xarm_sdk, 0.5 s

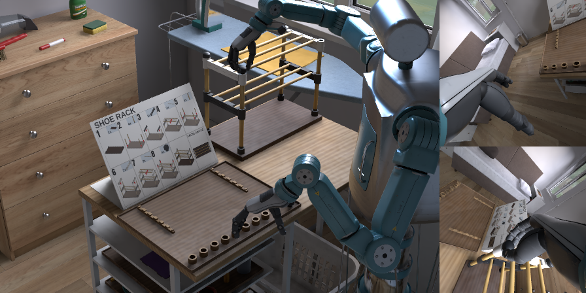R 467 -411 358, 1 0 -100, 92 40 1, 19, tips 15 29 125, 24 63 126, 6 63 125. L 443 311 234, 0 0 -100, -100 0 0, 96, tips 15 12 123, 21 -106 124, 4 -106 125. Base. Camera 556 1741 1362, -1 -85 -52, -100 1 0
right.set_servo_cartesian([466.9, -410.6, 357.8, 179.6, 0.1, 113.5])
right.set_gripper_position(165)
right.move_thumb(15.1, 28.9, 124.5)
right.move_index(23.7, 62.7, 125.6)
right.move_middle(6.2, 62.5, 125.3)
left.set_servo_cartesian([443.5, 310.6, 233.9, -180.0, 0.0, -90.0])
left.set_gripper_position(850)
left.move_thumb(15.2, 12.0, 123.1)
left.move_index(21.2, -105.7, 124.2)
left.move_middle(4.1, -106.2, 125.3)
base.move(0.0, 0.0, 0.0)

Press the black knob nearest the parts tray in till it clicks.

right.set_servo_cartesian([467.0, -410.6, 351.1, 179.6, 0.1, 113.5])
right.set_gripper_position(26)
right.move_thumb(18.1, 54.9, 114.5)
right.move_index(21.7, 48.7, 120.6)
right.move_middle(6.2, 51.5, 120.3)
left.set_servo_cartesian([443.4, 310.6, 233.6, -180.0, 0.0, -90.0])
